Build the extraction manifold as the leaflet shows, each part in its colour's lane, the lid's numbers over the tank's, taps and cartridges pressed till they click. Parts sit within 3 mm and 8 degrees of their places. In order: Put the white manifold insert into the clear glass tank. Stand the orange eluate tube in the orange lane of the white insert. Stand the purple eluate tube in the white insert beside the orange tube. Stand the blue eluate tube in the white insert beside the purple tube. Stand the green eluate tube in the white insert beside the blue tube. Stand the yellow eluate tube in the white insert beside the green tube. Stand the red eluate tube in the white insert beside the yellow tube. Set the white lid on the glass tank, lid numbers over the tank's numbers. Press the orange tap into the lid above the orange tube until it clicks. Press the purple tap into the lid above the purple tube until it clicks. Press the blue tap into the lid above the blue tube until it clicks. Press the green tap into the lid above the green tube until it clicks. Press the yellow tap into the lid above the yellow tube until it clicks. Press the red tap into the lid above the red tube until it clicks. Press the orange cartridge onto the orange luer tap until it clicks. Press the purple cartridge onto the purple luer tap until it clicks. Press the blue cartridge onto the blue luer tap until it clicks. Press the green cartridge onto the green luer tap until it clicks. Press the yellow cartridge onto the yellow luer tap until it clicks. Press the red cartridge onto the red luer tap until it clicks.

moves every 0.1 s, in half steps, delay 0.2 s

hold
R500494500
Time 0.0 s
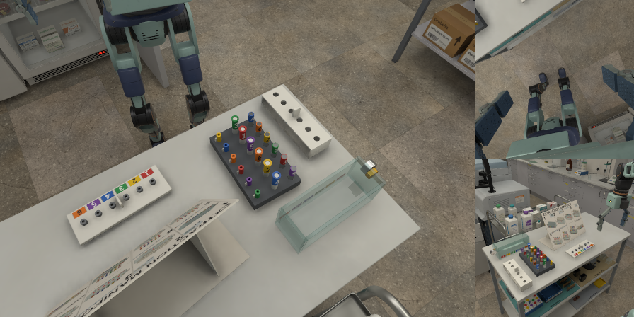C559 R414610403500600500404500471138e420527490

R500484500e500484500
R500476500e500472500
R500478500e500474500
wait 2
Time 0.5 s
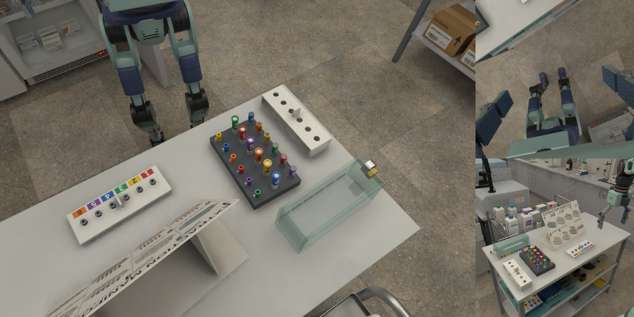C559 R414606403500600500404500471138e420523490

hold
hold
B501500501
B507503505
B518507512
B530512520
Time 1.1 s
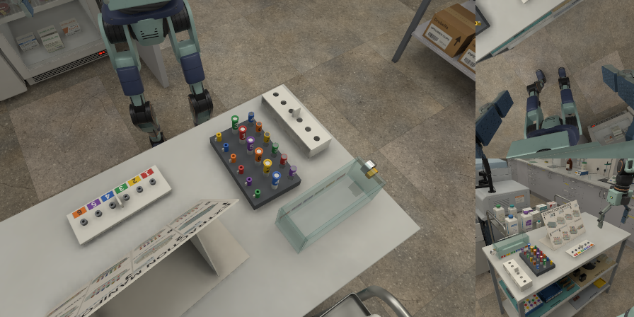C559 R414605403500600500404500471138e420522490

B540516527
B549520533
B554523537
B557524539
B557524540
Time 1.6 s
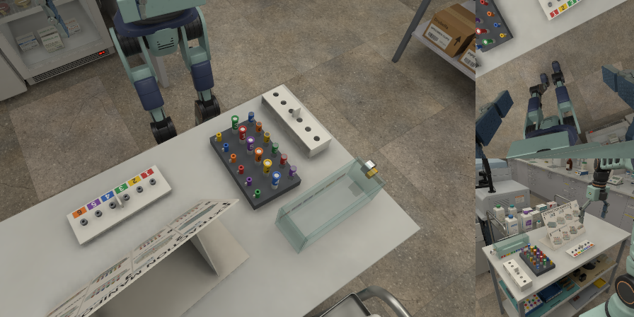C559 R444605384500600500408500460138e440522471

B555523538
B550521535
B543518530
B534514524
B524509516
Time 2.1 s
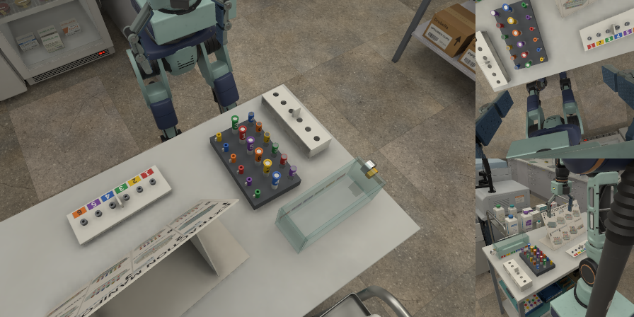C559 R483606366500600500415500448138e467522452

B512504508
hold
hold
hold
hold
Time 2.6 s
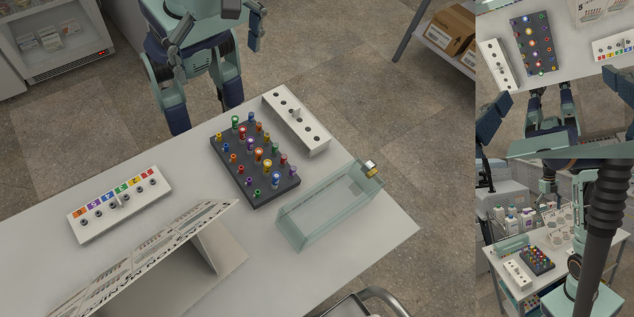C559 R492605363500600500416500445138e474522448

hold
hold
R515518511498490499460
R533540524496478498460
R548558535495464496460
